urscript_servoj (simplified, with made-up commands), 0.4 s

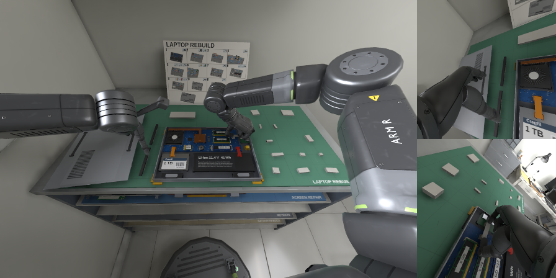R joints 115 26 -121 91 93 -102 159, 501 -228 24, 0 0 -100, -17 -99 0, 24, tips 16 20 107, 16 74 108, 6 44 64, -10 42 57, -22 41 52. L joints 119 35 -110 116 67 -86 107, 497 145 80, 0 0 -100, -91 -42 0, 96, tips 15 12 123, 21 -106 124, 4 -106 125, -13 -107 122, -28 -104 102. Torso joints 213. Base. Head -11 41. Camera 136 -17 456, 65 -15 -75, -20 -98 2
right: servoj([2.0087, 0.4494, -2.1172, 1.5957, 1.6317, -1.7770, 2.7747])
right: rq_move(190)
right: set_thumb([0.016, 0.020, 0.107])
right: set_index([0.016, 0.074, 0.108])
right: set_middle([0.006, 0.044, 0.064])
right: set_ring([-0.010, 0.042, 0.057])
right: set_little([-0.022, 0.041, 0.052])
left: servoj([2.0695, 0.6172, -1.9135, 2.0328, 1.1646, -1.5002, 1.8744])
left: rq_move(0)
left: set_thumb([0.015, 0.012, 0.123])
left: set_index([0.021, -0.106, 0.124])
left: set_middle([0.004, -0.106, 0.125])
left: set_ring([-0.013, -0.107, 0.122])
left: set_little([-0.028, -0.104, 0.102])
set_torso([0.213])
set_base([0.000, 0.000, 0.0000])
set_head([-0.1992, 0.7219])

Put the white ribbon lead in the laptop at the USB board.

right: servoj([1.9991, 0.4488, -2.1196, 1.5948, 1.6254, -1.7702, 2.7782])
right: rq_move(194)
right: set_thumb([0.015, 0.019, 0.107])
right: set_index([0.016, 0.072, 0.108])
right: set_middle([0.006, 0.045, 0.064])
right: set_little([-0.021, 0.041, 0.053])
left: servoj([2.0694, 0.6166, -1.9135, 2.0318, 1.1648, -1.5001, 1.8740])
set_base([0.000, 0.000, -0.0002])
